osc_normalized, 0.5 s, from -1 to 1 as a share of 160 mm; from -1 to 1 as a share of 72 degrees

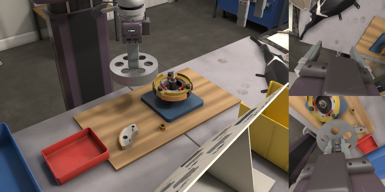R 401 -54 180, 0 1 -100, 86 -52 0, 27. L 403 400 193, 1 1 -100, 18 -98 -1, 94. Base. Camera 1022 -412 596, -68 42 -60, 54 84 -2

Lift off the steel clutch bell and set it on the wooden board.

[-0.084, -0.240, -0.596, 0.004, -0.002, -0.308, 1.00, 0.000, 0.000, 0.000, 0.000, 0.000, 0.000, -1.00, 0.000, 0.000, 0.000]
